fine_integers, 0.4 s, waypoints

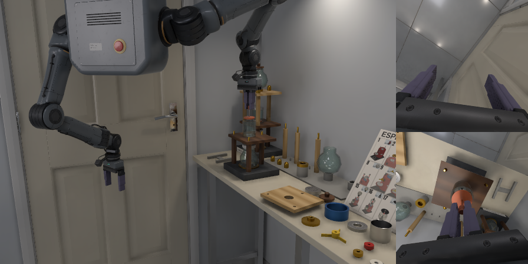R 422 -355 1101, 0 0 -100, 26 97 0, 12. L 200 215 746, 0 0 -100, 34 94 0, 94. Base. Camera -1134 -755 1357, 90 37 -22, 38 -93 -2
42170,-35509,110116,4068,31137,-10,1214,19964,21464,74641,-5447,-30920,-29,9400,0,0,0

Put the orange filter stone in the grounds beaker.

42201,-35520,107870,4077,31140,-21,0,19973,21475,74637,-5447,-30920,-27,9400,-13,-13,-2
